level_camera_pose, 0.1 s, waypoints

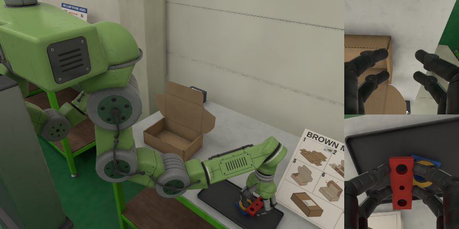R 297 757 577, 1 100 0, -65 0 76, 26, tips 19 -21 146, 18 22 146, -18 21 146, -18 -21 146. L -187 635 982, 15 97 20, -79 0 61, 37, tips 18 26 147, 18 -27 147, -18 -26 147, -18 26 146. Base. Camera 1614, 0 54 84, 100 0 0
R574689394501600500435500576026t500500500i500500500m500500500r500500500 L453659495515597520421500561037t500500500i500500500m500500500r500500500 B500500500

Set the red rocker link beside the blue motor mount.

R571688398500600500446500584012t500514495i500480493m500480493r500518494 L453659495515597520421500561036t500499500 B499500500
